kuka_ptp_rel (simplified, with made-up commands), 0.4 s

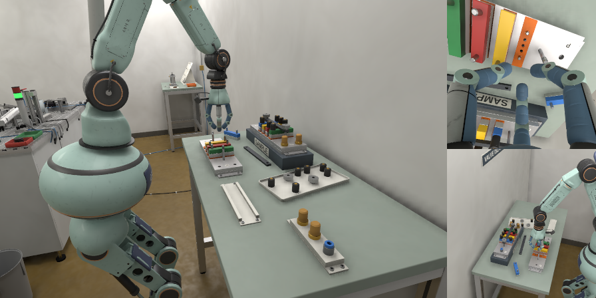R joints -16 14 125 -5 35 -57, 345 100 106, -3 -2 -100, 22 98 -2, 28, tips 0 -23 146, 18 12 146, -18 11 145. Torso joints 267. Base. Camera 125 -886 390, 22 91 -35, 97 -25 -4

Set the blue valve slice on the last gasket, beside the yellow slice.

PTP_REL {A1 -8.05, A2 9.41, A3 -15.74, A4 0.23, A5 5.58, A6 33.45}
GRIP(31.4)
SET_thumb({thumb_x 0.0, thumb_y -1.5, thumb_z 0.3})
SET_index({index_x 1.0, index_y -0.5, index_z 0.6})
SET_middle({middle_x -1.0, middle_y 0.8, middle_z -0.1})
